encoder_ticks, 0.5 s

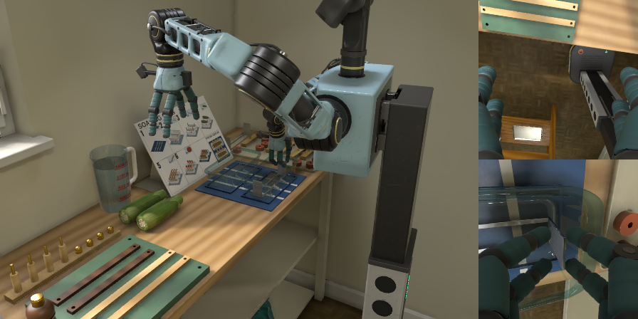R joints 75 71 -106 116 -118 80 -32, 370 -358 75, -3 -29 -96, -9 -95 29, 13, tips 18 -14 131, 19 15 130, -19 15 131, -19 -14 131. L joints -4 125 26 104 129 -99 117, 385 340 465, 0 0 -100, 0 -100 0, 112, tips 19 66 131, 19 -66 131, -19 -66 131, -19 66 131. Torso joints 827. Base. Camera -187 1199 824, 39 -82 -41, -91 -42 -2
2903,2858,844,3373,700,2962,1688,13,18,-14,131,19,15,130,-19,15,131,-19,-14,131,2004,3469,2348,3229,3521,921,3376,112,19,66,131,19,-66,131,-19,-66,131,-19,66,131,827,0,0,2048

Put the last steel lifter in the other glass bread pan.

2944,2937,885,3412,753,2991,1646,13,18,-14,131,19,15,131,-19,15,131,-19,-15,131,2005,3469,2348,3230,3521,921,3376,112,19,66,131,19,-66,131,-19,-66,131,-19,66,131,827,0,0,2048
